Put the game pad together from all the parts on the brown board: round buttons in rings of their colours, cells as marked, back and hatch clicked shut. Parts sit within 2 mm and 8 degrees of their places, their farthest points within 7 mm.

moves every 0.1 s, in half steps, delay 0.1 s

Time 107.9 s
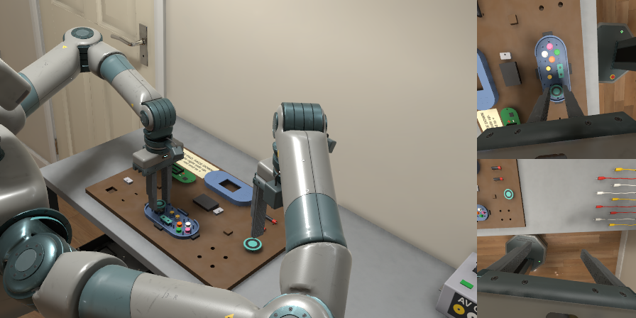C532 R533670437500600500558500419128e529631357 L465727544500600500431500428033e407645604

L497514500
L497514500
L497510500
hold
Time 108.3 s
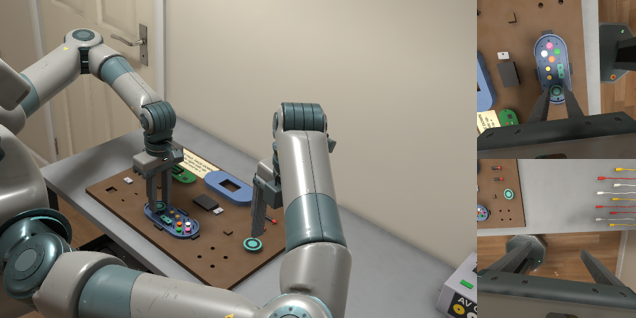C532 R533670437500600500558500419128e529631357 L465729544500600500431500428033e408647605

hold
hold
L498500499
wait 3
L497498500500500500505
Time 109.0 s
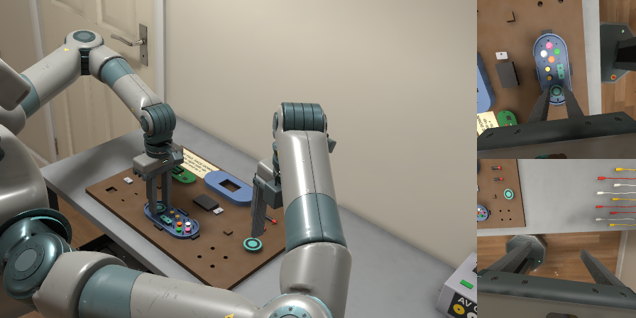C532 R533670437500600500558500419128e529631357 L465730544500600500431500428033e408647605

hold
hold
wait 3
L499494502500500500518
L499488502
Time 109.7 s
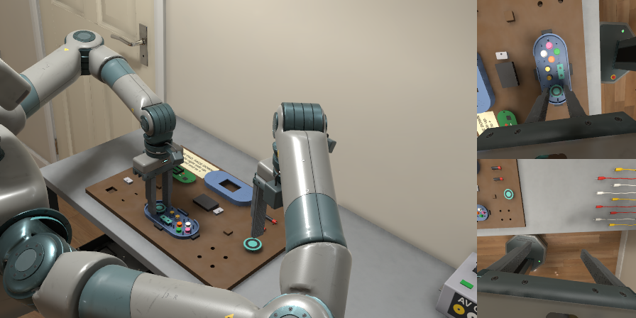C532 R533670437500600500558500419128e529631357 L465730544500600500431500428038e408647605

L497480500
L498478499
L503478497
L510484495
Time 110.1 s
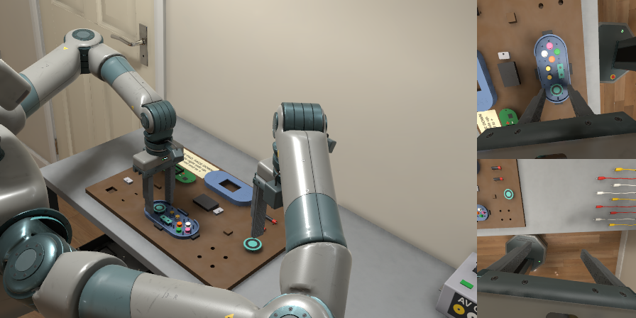C532 R533670437500600500558500419128e529631357 L465727544500600500431500428056e408645604

L529488485
L552492473
L584494456
L612496443e614498440
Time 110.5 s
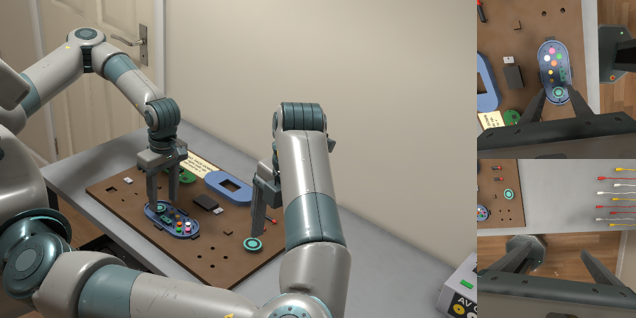C532 R533670437500600500558500419128e529631357 L471725541500600500431500428056e415645601

L634498432e626496426
L644498426
L650500423
L650498423
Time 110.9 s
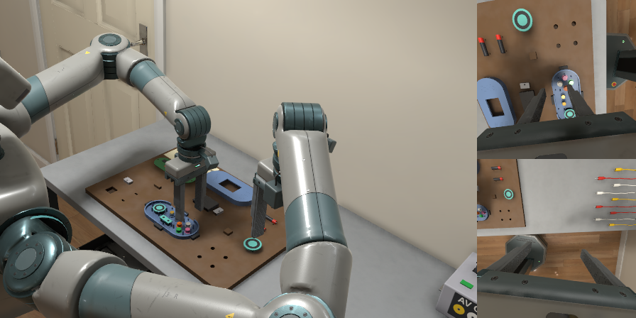C532 R533670437500600500558500419128e529631357 L489725532499600500431499428056e430644592

L648498424
L642498429
L621500438
L597500451
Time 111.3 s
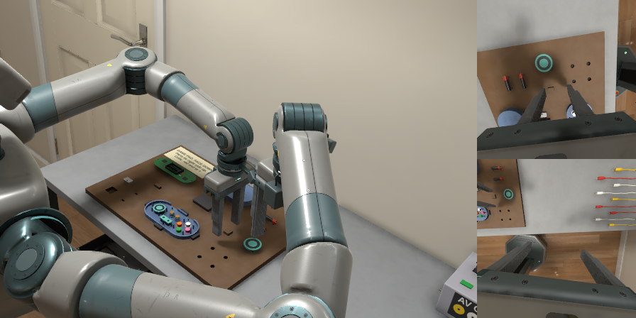C532 R533670437500600500558500419128e529631357 L513725520499600500431499428056e449646575

L564500468
L538500483
L518502491
L505504497
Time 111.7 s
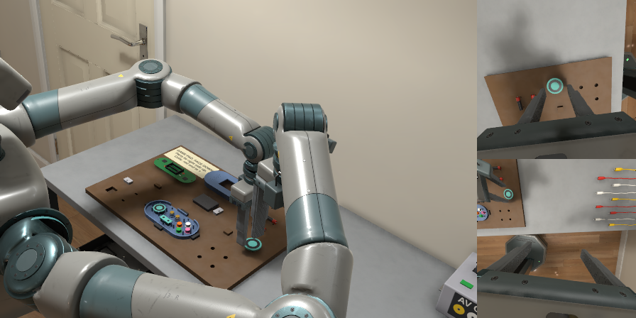C532 R533670437500600500558500419128e529631357 L526726513499600500431499428056e458648564

L501504498
hold
hold
L497500500
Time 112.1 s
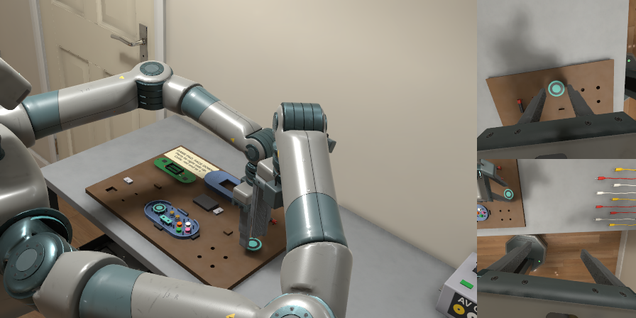C532 R533670437500600500558500419128e529631357 L527726513500600500431500428056e459649563

hold
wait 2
L497504500
L498510499
L498518499
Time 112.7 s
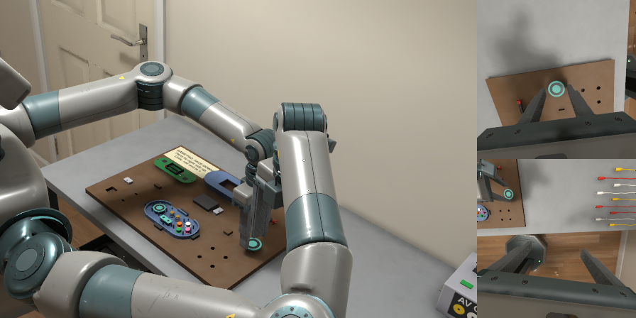C532 R533670437500600500558500419128e529631357 L527727513500600500431500428056e459649563

L498520499
L497516500
hold
hold
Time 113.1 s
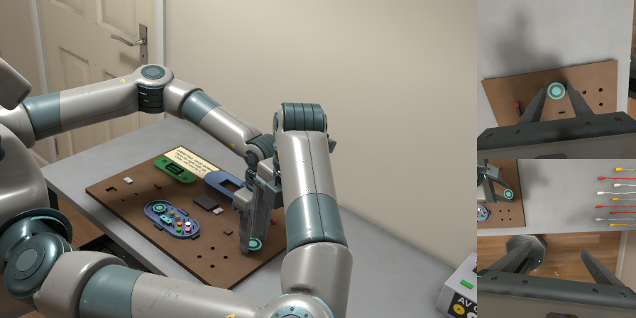C532 R533670437500600500558500419128e529631357 L527730513500600500431500428056e459651563

L497500500
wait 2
L499498502500500500497
hold
L497498500500500500497
